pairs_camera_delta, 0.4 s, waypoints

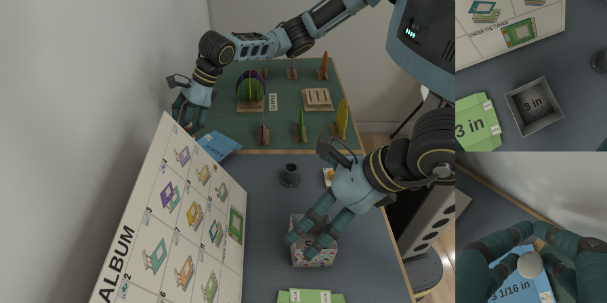R -121 -67 786, -44 80 41, -48 -59 65, 0, tips 19 -5 131, 19 8 131, -19 17 131, -19 -19 131. L 144 86 502, -44 42 79, 46 -65 60, 112, tips 19 94 113, 19 -93 114, -19 -93 114, -19 93 114. Base. Camera 600, -8 -70 -71

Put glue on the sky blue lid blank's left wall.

R: position x=+75 y=+36 z=-55 thumb thumb_x=+0 thumb_y=+3 thumb_z=-1 index index_x=+0 index_y=-3 index_z=-1 middle middle_x=+0 middle_y=-5 middle_z=-2 ring ring_x=+0 ring_y=+6 ring_z=-2 | L: position x=+0 y=+0 z=+0 thumb thumb_x=+0 thumb_y=+0 thumb_z=+0 index index_x=+0 index_y=+0 index_z=+0 middle middle_x=+0 middle_y=+0 middle_z=+0 ring ring_x=+0 ring_y=+0 ring_z=+0 | base forward=+0 left=+0 turn_left=+0.0
